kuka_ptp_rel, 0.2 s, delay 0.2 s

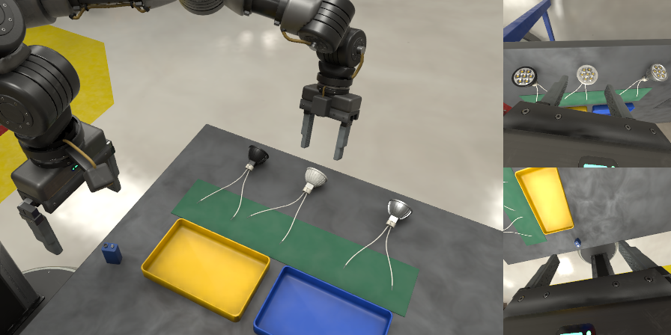R joints 129 -6 -110 95 -62 37 -167, 456 35 242, 0 0 -100, 0 -100 0, 110. L joints 99 36 -134 38 -57 57 2, 653 470 81, 8 -40 -91, 97 -19 17, 69. Torso joints 720. Camera 837 -205 751, -31 61 -73, 89 46 1

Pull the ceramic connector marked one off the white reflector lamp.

R: PTP_REL {A1 -0.05, A2 -0.02, A3 -0.10, A4 -0.15, A5 0.01, A6 0.05, A7 -0.14}
L: PTP_REL {A1 -2.11, A2 -0.65, A3 1.18, A4 -0.70, A5 1.26, A6 -0.95, A7 0.71}
L: GRIP(67.5)
